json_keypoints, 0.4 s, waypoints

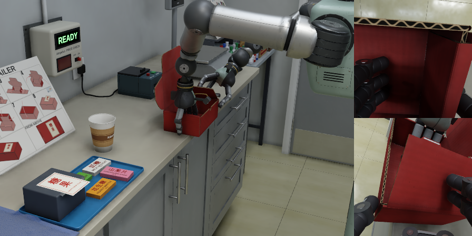R 526 -131 985, 22 83 -51, 87 6 48, 87, tips 0 -53 145, 23 49 146, 0 51 147, -23 -22 97. L 553 59 921, 0 0 -100, -4 100 0, 60, tips 0 39 145, 23 -38 146, 0 -38 147, -23 -38 147. Base. Camera -89 1514 1598, 39 -84 -37, -90 -43 2
{"right": {"points": [499.1, -231.2, 1046.0, 479.2, -134.4, 959.4, 572.8, -128.1, 1011.1], "thumb": [0.0, -53.4, 145.0], "index": [23.0, 49.1, 145.6], "middle": [0.0, 51.4, 146.5], "ring": [-23.0, -21.6, 97.1]}, "left": {"points": [552.2, 59.1, 1040.6, 551.1, 98.9, 920.6, 554.2, 19.2, 920.6], "thumb": [0.0, 39.3, 144.6], "index": [23.0, -38.0, 146.4], "middle": [0.0, -38.1, 146.5], "ring": [-23.0, -37.7, 146.7]}, "base": [0.0, 0.0, 0.000]}

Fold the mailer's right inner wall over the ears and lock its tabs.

{"right": {"points": [534.9, -216.2, 1045.7, 482.0, -132.9, 959.0, 580.8, -106.5, 989.9], "thumb": [0.0, -55.7, 144.9], "index": [23.0, 51.1, 146.9], "middle": [0.0, 50.0, 146.4], "ring": [-23.0, -21.3, 96.9]}, "left": {"points": [552.3, 57.2, 1033.5, 550.0, 101.3, 914.3, 553.3, 17.7, 912.7], "thumb": [0.0, 39.9, 144.5], "index": [23.0, -41.5, 146.9], "middle": [0.0, -41.9, 147.1], "ring": [-23.0, -40.7, 147.9]}}
